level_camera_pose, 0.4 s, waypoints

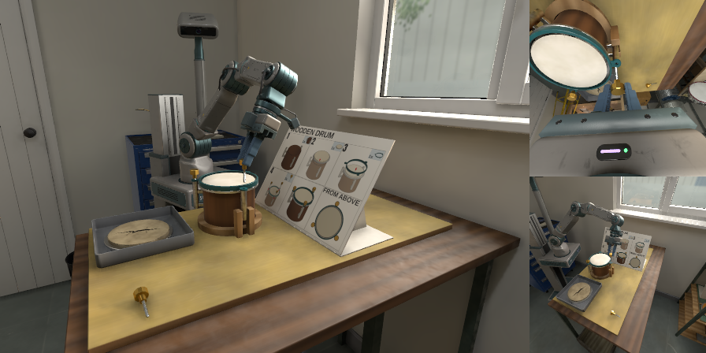R -51 168 759, -41 88 -25, 48 -2 -88, 24. Base. Camera 1252, 0 27 96, 100 0 0
R487542440459588475548498412024 B500500500

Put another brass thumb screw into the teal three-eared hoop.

R487543439459588475548497412012
